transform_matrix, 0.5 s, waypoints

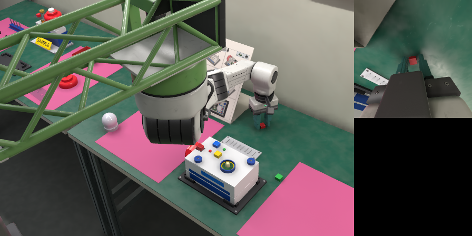R 895 258 14, 0 0 -100, 93 -38 0, 31. Base. Camera -32 -544 1068, 43 64 -64, 78 -61 -8
matrix: 0.378 0.926 0.002 0.895 0.926 -0.378 0.002 0.258 0.003 0.001 -1.000 0.014; gripper: 0.031
base: 0.000 0.000 0.000

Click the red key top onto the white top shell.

matrix: 0.374 0.928 0.002 0.894 0.928 -0.374 0.002 0.258 0.003 0.001 -1.000 0.019; gripper: 0.008
